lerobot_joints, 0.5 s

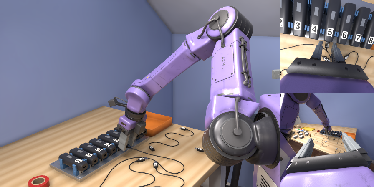R joints 143 64 50 144 54 -14 56, 351 7 1086, 18 98 -7, 98 -17 11, 94. L joints 140 -14 -42 117 67 -35 168, 449 484 853, 22 27 -94, 78 -63 0, 32. Torso joints 628. Camera -477 427 1321, 96 0 -29, -2 -100 -5
{"right_j1.pos": 143.4, "right_j2.pos": 64.5, "right_j3.pos": 50.3, "right_j4.pos": 143.6, "right_j5.pos": 54.1, "right_j6.pos": -13.6, "right_j7.pos": 56.0, "right_grip.pos": 100, "left_j1.pos": 140.5, "left_j2.pos": -14.2, "left_j3.pos": -41.9, "left_j4.pos": 116.9, "left_j5.pos": 66.6, "left_j6.pos": -34.5, "left_j7.pos": 167.6, "left_grip.pos": 34, "t1.pos": 628.3}

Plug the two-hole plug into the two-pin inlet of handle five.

{"right_j1.pos": 143.5, "right_j2.pos": 64.5, "right_j3.pos": 50.2, "right_j4.pos": 143.6, "right_j5.pos": 54.1, "right_j6.pos": -13.6, "right_j7.pos": 56.0, "right_grip.pos": 100, "left_j1.pos": 144.3, "left_j2.pos": -15.4, "left_j3.pos": -42.1, "left_j4.pos": 119.1, "left_j5.pos": 65.5, "left_j6.pos": -36.2, "left_j7.pos": 165.1, "left_grip.pos": 34, "t1.pos": 628.4}
